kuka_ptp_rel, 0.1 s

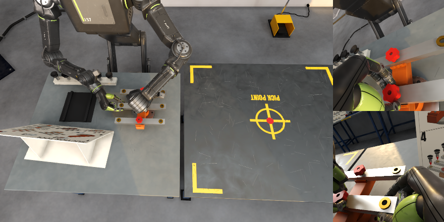R joints 22 20 -57 105 10 -38 91, 431 107 81, 2 84 -54, 100 -2 -1, 14, tips 15 26 124, 15 64 125, 6 45 62, -10 43 56, -22 42 51. L joints 66 38 -74 77 105 -105 -117, 428 211 104, 0 -1 -100, 92 39 0, 25, tips 16 -26 124, 24 -66 125, 6 -65 125, -10 -43 56, -22 -42 51. Torso joints 412. Base. Camera 897 385 965, -45 -4 -89, -5 100 -3

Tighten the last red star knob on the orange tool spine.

R: GRIP(0.3)
L: GRIP(9.8)
